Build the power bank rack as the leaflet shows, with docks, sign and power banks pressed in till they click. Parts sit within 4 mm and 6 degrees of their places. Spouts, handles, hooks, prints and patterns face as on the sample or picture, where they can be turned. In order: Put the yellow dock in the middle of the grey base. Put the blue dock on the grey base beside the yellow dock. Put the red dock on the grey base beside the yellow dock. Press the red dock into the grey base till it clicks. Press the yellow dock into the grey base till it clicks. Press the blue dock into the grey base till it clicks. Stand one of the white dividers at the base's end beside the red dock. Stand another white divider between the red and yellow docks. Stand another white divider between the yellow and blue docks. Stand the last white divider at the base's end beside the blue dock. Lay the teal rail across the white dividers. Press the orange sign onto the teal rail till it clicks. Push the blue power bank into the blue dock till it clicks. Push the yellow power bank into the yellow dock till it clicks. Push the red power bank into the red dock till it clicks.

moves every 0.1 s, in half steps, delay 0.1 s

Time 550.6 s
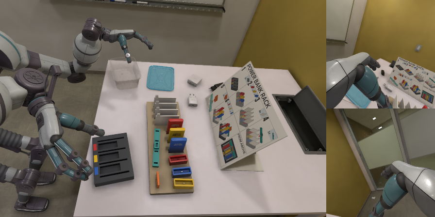C548 R468626326583554484498475403119t521486652i530630654m506630655e370569270 L489653482566554448429522433119t521513652i530370654m506370654e382728526

hold
R500498500 L500496500
R500488500e491476511 L500488500e504494493
R497476500e484454518 L499478502e505486485
R496466502e483442520 L497466500e503476484
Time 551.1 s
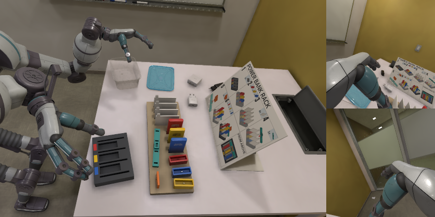C548 R468624326583554484498475403119t521486652i530630654m506630655e368564272 L489650482566554448429522433119t521513652i530370654m506370654e383727524

R497458500e483440517 L497460500e503466484
R500450500e482436518 L500452500e506460487
R500444500500500500500e477436517 L500444500e512454489
R500450500e483442514 L500448500e509456489
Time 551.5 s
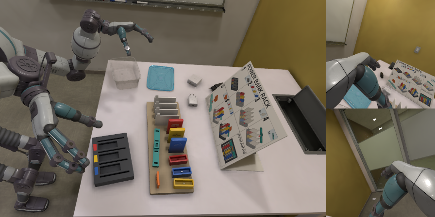C548 R467613326583553484498476403119t521486652i530630654m506630655e363551275 L488639482566554448429522433119t521513652i530370654m506370654e385718521

R498452499e487446512 L500452500e503458490
R500456500500500500500e490446512 L501456498e501460490
R500452500e487446512 L500452500501500498500e502458491
R500456500e490448512 L500456500e501460493
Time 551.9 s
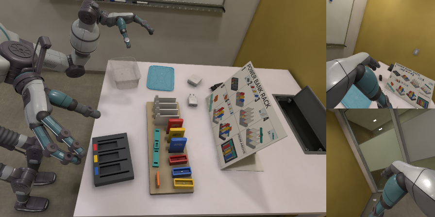C548 R467603326583553484498476403119t521486652i530630654m506630655e361539278 L488629482566554448429522433119t521513652i530370654m506370654e386709519

R499454502e488450511 L500454500e502460491
R499456502e491450511 L500456500e502460491
R498456499e491450511 L500456500e499460492
R498458499e494450510 L500460500e497460492
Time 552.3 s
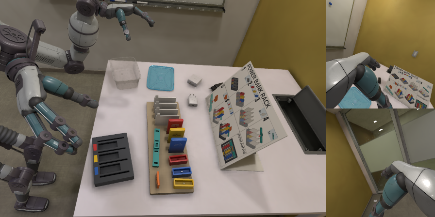C548 R467594326583553484498475403119t521486652i530630654m506630655e358529280 L488619482566554448429522433119t521513652i530370654m506370654e386700518

R500456500501500498500e492448512 L500456500e497460492
R500456500e491446513 L498454499498500499500e498458490
R499456502e491446513 L497454500e495458490
R497456500e492446512 L499456502e495456490
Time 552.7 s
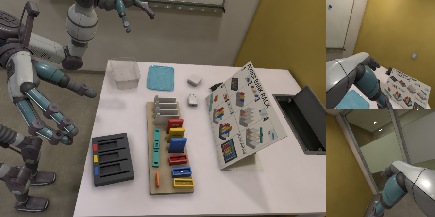C548 R467584326584553485497476403119t521486652i530630654m506630655e357517283 L488610482566553448429522433119t521513652i530370654m506370654e386691516

R498454499e491444513 L500454500e496454489
R500456500e493444515 L500458500e493456486
R500458500e494444516 L500460500e490458487
R500460500e494444516 L500460500e490456484
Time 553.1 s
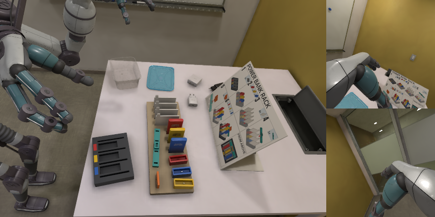C548 R467575326584553485497476403119t521486652i530630654m506630655e355505286 L488601482566553447429522433119t521513652i530370654m506370654e384682513

R502464501e497444519 L502464501e486458483
R503474500499500502500e505450515 L502478501e479464482
R504488498e511468509 L503492500500500503500e482478482
R506500500e510488503 L503502500e490492484
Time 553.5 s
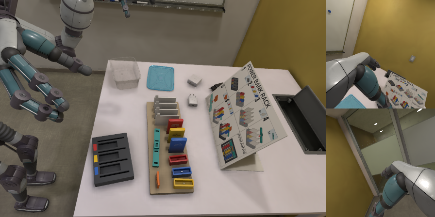C548 R467569326583553484497475403119t521486652i530630654m506630655e355495289 L488595482566554447429522433119t521513652i530370654m506370654e380675509

R506506500500500503500 L503508500
L503502500
hold
hold
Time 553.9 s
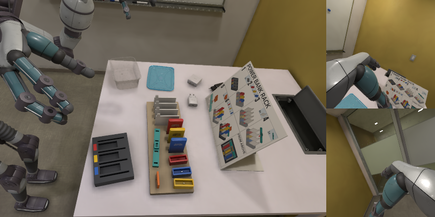C548 R468570326582554484498475403119t521486652i530630654m506630655e357495289 L489596482566554447429522433119t521513652i530370654m506370654e380675508

hold
B502503495
B507509485
B514517471
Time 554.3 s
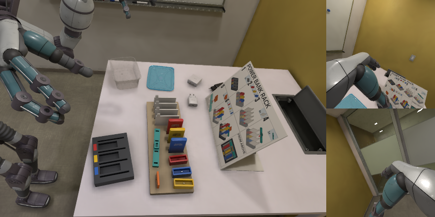C548 R467570324582554483496476403119t521486652i530630654m506630655e355495290 L491596479565554446428522435119t521513652i530370654m506370654e383675508

B520524460
R506500508 B524529452
B525530450
B525529451
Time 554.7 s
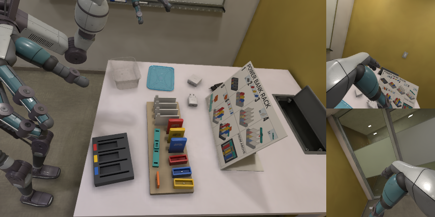C548 R465570315579554472483475405119t521486652i530630654m506630655e349495295 L509596466557554438420522444119t521514652i530370654m506370654e405675508

B522526456
B517520465
B510513478
B504505491
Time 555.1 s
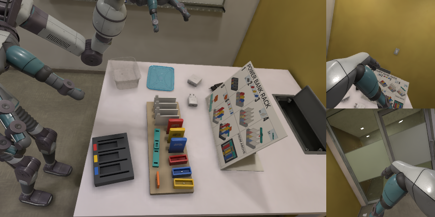C548 R463570308576554464473475407119t521486652i530630654m506630655e345495300 L523597453550554433414521453119t521513652i530370654m506370654e423675506

hold
hold
hold
hold
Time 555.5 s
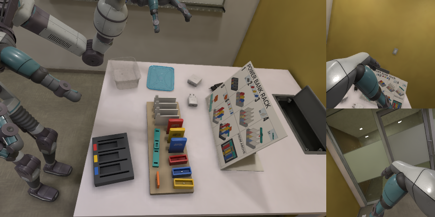C548 R461570307576554464473476407119t521486652i530630654m506630655e345495300 L521596452550554433414522454119t521514652i530370654m506370654e423675506

hold
hold
hold
hold
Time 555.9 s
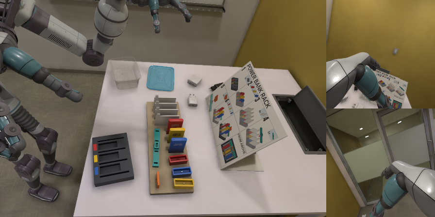C548 R462570308576554464473475407119t521486652i530630654m506630655e345495300 L522596453550554432414522454119t521514652i530370654m506370654e423675506

hold
hold
Ri499500500m500498500
Ri497500500m500476498
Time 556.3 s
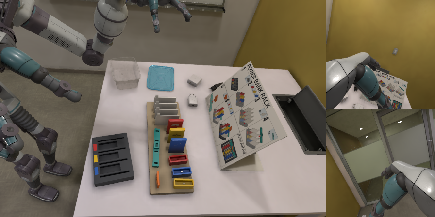C548 R462570307576554464473475407119t521486652i530630654m506630654e345495300 L522596453550554432414522454119t521514652i530370654m506370654e423675506

Ri494500500m500446482
Ri493500499m502434454
Rm503453449
R500500500m502480464
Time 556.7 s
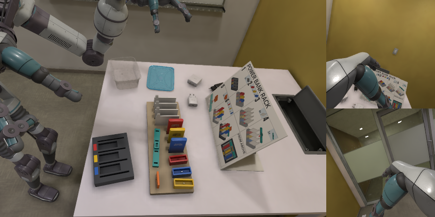C548 R462570307576554464473475407086t521486652i522626654m508559612e345495300 L522596453550554432414522454119t521514652i530370654m506370654e424675506

hold
Rm500498492
Rm500500494
hold
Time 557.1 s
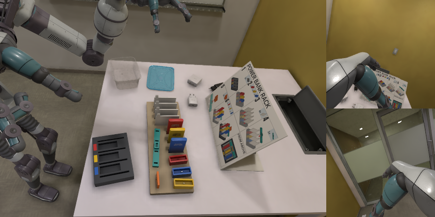C548 R462570307576554464473475407083t521486652i522626654m508554594e345495300 L522596453550554432414522454119t521514652i530370654m506370654e424675506

R500500497
R498502493503502500500
R495504490506502500500
R493504486508502499500e485504490
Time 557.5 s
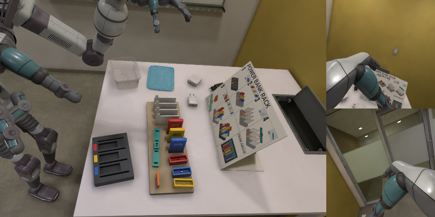C548 R461570306576555464472477407084t521486652i522626654m508555593e344496299 L522596453550554432414522454119t521514652i530370654m506370654e424675506

R493506481511504499500e481504489
R490508478514506499500e480506486
R490512475517506499500e476510482
R489510472518506497500e470510480
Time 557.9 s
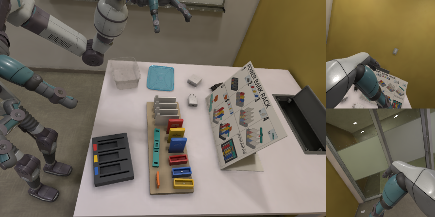C548 R459572302575557467469487406084t521486652i522626654m508555593e340497296 L522596453550554432414522454119t521514652i530370654m506370654e424675506

R486514470521506497500e470514477
R486514470524508497500e467516474
R483516470527508496500e464520472
R483520470529508496500e462524470
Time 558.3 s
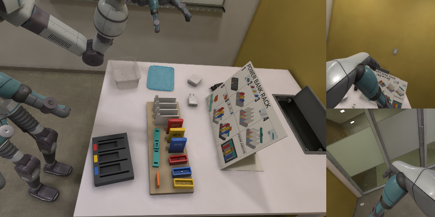C548 R457575296575560473464504407084t521486652i522626654m508555593e333501291 L522596453550554432414522454119t521514652i530370654m506370654e423675506

R483520470531508495500e459526468
R485522471534508494500e459530465
R485524471536510491500e456532465
R487524476540510490500e456536465
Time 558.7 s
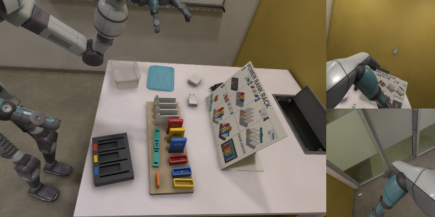C548 R453580290577562483459528414084t521486652i522626654m508555593e324507283 L522596453550554432414522454119t521514652i530370654m506370654e423675506

R488526480543508489500e455542464
R490522481544508488500e453546463
R493522484546508486500e454552461
R498520487547510485500e457556461
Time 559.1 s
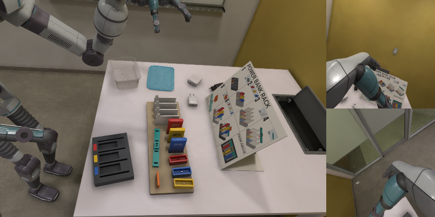C548 R451585287582557498458558430084t521486652i522625654m508555593e314517275 L522596453550554432414522454119t521514652i530370654m506370654e423675506

R501520490550510482500e458562459
R504514495551508480500e457566461
R507510498554508480500e462570462
R511508499555510479500e467578461
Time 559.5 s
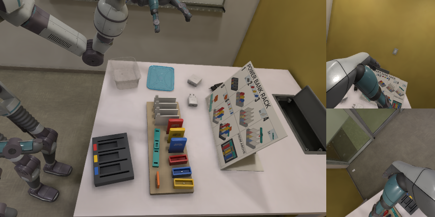C548 R452588286589544511464585461084t521486652i522625654m508555593e305530267 L522596453550554432414522454119t521514652i530370654m506370654e423675506

R518502500558510476500e469582463
R521498500559510474500e475586465
R525494498559510474500e479590466
R528488498559510474500e483594467
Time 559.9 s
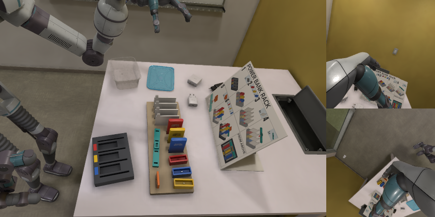C548 R457586286597520517479598503084t521486652i522625654m508555593e300548260 L522596453550554432414522454119t521514652i530370654m506370654e424675506

R531484495562510474500e492598469
R534482494563512472500e496598473
R538480490565512474500e505600475
R540482487563512475500e515600479
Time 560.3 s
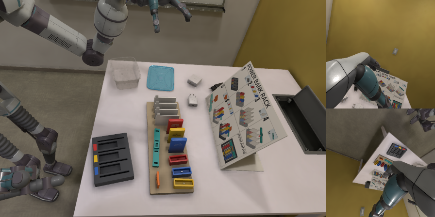C548 R464582284599494511500587548084t521486652i522625654m508555593e299568254 L522596453550554432414522454119t521514652i530370654m506370654e423675506

R544480482563512475500
R547486482564512478500
R551486480565514479500
R554490480565514482500e545594494
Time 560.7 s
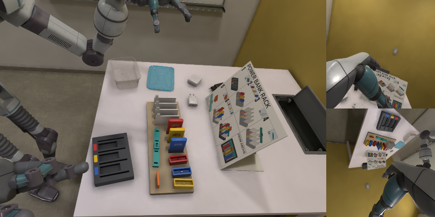C548 R474577279597477494519554582084t521486652i522625654m508555593e306589251 L522596453550554432414522454119t521514652i530370654m506370654e424675506

R557496480565512485500e552588497
R561500484564512486500e560584501
R566514488563512491500e564584505
R570516494561510494500e572580509
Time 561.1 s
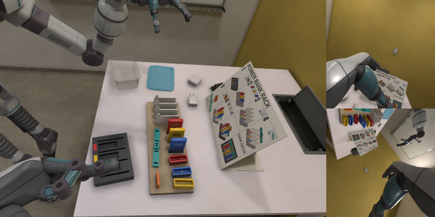C548 R486577274593476473530509595084t521486652i522625654m508555593e318607251 L522596453550554433414522453119t521514652i530370654m506370654e424675506

R574524500561510497500e578574514
R577530511560508501500
R578534519557508504500
R581540532554506507500
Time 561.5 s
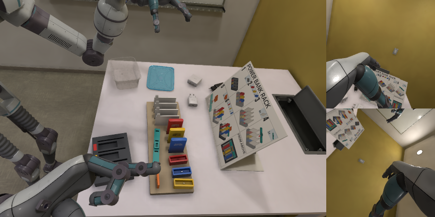C548 R502584275591492459536468587084t521486652i522625654m508555593e335620254 L522596453550554433414522453119t521514652i530370654m506370654e424675506

R583544542552506510500
R582544549549506513500
R582548554544506516500e591534535
R580548560540508518500e593532539
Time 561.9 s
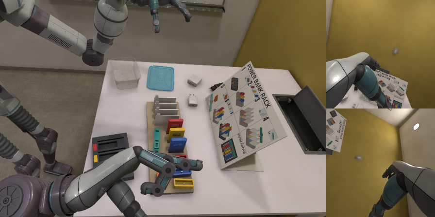C548 R520594284589515457544442569084t521486652i522625654m508555593e355629261 L522596453550554433414522453119t521514652i530370654m506370654e424675506

R576550562534510521500e591524541
R570550563529510522500
R564548560525512524500
R558550558520514525500
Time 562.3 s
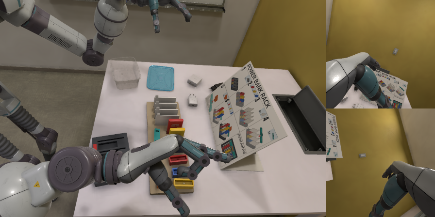C548 R535606297581539456558436551084t521486652i522625654m508555593e374633270 L522596453550554433414522453119t521514652i530370654m506370654e424675506

R554548554516516527500
R547546550512516526500
R541540548509516526500
R535538543506518526500
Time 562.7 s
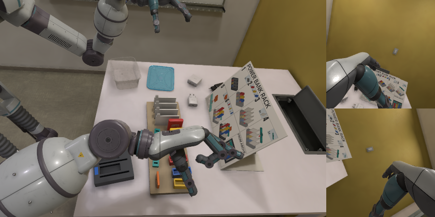C548 R545617308566558453575445537084t521486652i522625654m508555593e390633280 L522596453550554433414522453119t521514652i530370654m506370654e424675506

R527532542504518527500
R522530542504518527500
R517524541502516525500
R513520540500516524500
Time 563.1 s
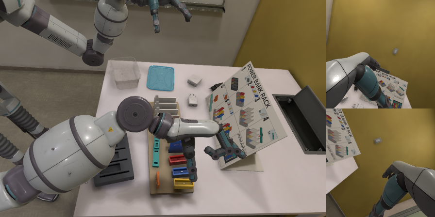C548 R550624316548570447588459525084t521486652i522625654m508555593e403631291 L522596453550554433414522453119t521514652i530370654m506370654e424675506

R507518538500516524500
R503514539500514521500
R500512540500512521500
R497508537499512520500
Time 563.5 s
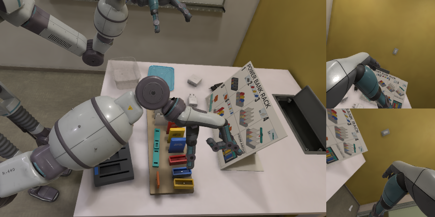C548 R550628324530577443595474515084t521486652i522625654m508555593e413628301 L522596453550554433414522453119t521514652i530370654m506370654e424675506

R496506536497512519500
R494504535497510519500
R493502533499508517500
R492500530498508514500
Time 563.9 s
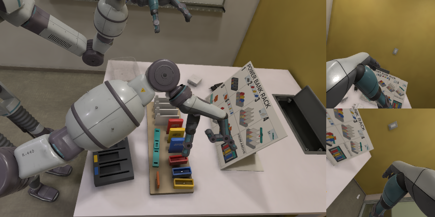C548 R548629331515579441599487508084t521486652i522625654m508555593e420624309 L522596453550554433414522453119t521514652i530370654m506370654e424675506

R492500528498508512500
R492500525498506512500
R492500522498504512500
R493498520499504510500
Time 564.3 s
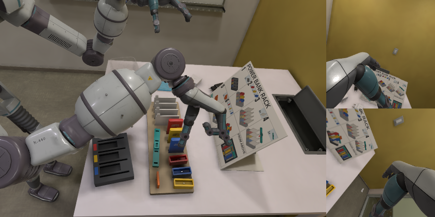C548 R546629336506579439600496504084t521486652i522625654m508555593e424622314 L522596453550554433414522454119t521514652i530370654m506370654e424675506

R494498516499504507500
R494498510499504504500
R496498507
R499500504500502503500
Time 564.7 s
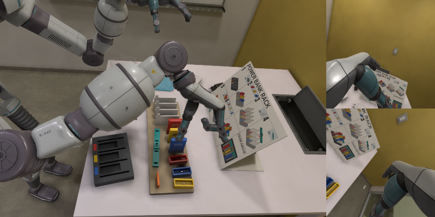C548 R545629339502579439600499501084t521486652i522625654m508555593e426620317 L522596453550554432414522454119t521514652i530370654m506370654e424675506

hold
hold
hold
R498522499t500502501i499498501
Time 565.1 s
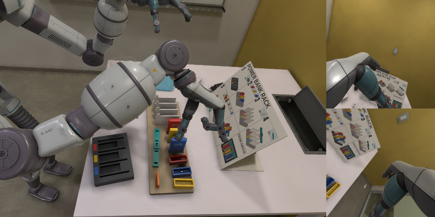C548 R545629339500579439600500501084t521486652i522625654m508555593e426620318 L522596453550554432414522454119t521514652i530370654m506370654e424675506

R498546499t500505501i500494500
R501568498t500508501i500491500
R503570500t500510501i500495500
R500574500t500511501i500496500
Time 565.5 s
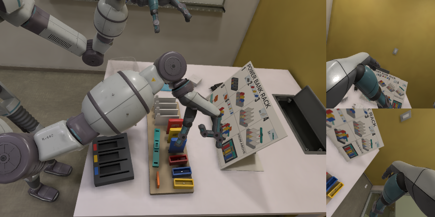C548 R545641339500579439600500501072t522494654i522617654m508555593e424627317 L522596453550554432414522454119t521514652i530370654m506370654e424675506

R500576500i500497500
R500576500t500496499i500496500
R500576500t500507501i500487501m500500497
R500576500t500501499i499500500m501500500
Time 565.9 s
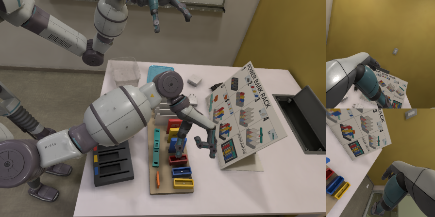C548 R545657339500579439600500501063t521499654i522610655m508555592e421635318 L522596453550554433414522454119t521514652i530370654m506370654e424675506

R501576498t500501499i500503500m500500501
R501574498i500506499
R498576499t499500500e486528501
R498574499t500501500i500501500e487526502
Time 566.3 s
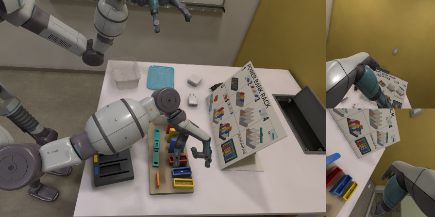C548 R545673339500579439600500501063t521501653i521613654m508555593e419642319 L522596453550554433414522454119t521514652i530370654m506370654e424675506

R500572497e488526505
R500562500t500501500
R500546500
R500526500
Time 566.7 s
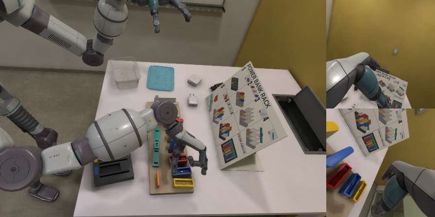C548 R545686339500579438600500501062t521502653i521614655m508555593e417646321 L522596453550554433414522454119t521514652i530370654m506370654e424675506

hold
hold
hold
R497528497
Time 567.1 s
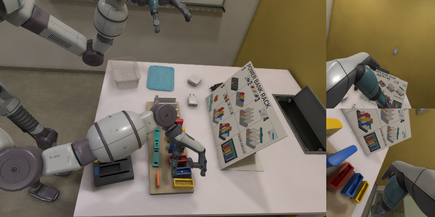C548 R545687339500579438600500501062t521502653i521614655m508555593e416647321 L522596453550554432414522454119t521514652i530370654m506370654e424675506

R495556496
R493570496
R494556498498502499500
R497532497
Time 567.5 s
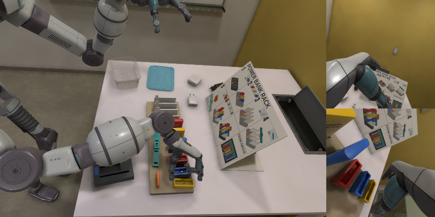C548 R543699338500579438600500500062t521502653i521614655m508555593e414652323 L522596453550554432414522454119t521514652i530370654m506370654e424675506

hold
hold
R499500502
hold
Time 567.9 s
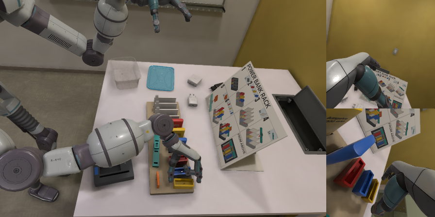C548 R543701338500578438600500500062t521502653i521614655m508555593e414652323 L522596453550554432414522454119t521514652i530370654m506370654e424675506

hold
R500514500e500500497
R499528502503498500500e497504500
R499536502e495510503
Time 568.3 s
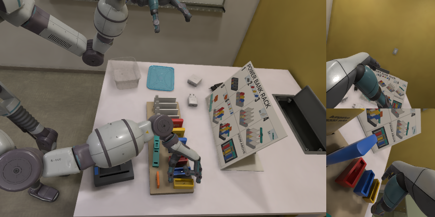C548 R543704338500579438600500501062t521502653i521614655m508555593e414653323 L522596453550554432414522454119t521514652i530370654m506370654e424675506

R500528500
R500520500
hold
hold
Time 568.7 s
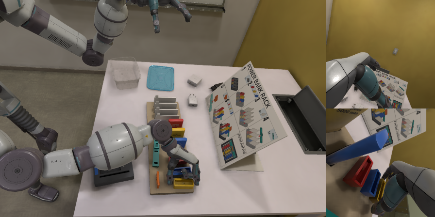C548 R543708338501579439600500501062t521502653i521614655m508555593e413654324 L522596453550554432414522454119t521514652i530370654m506370654e424675506

hold
Rt500502500i500499500
Rt500505500i500495500
Rt500508500i500492500
Rt500505500i500491500
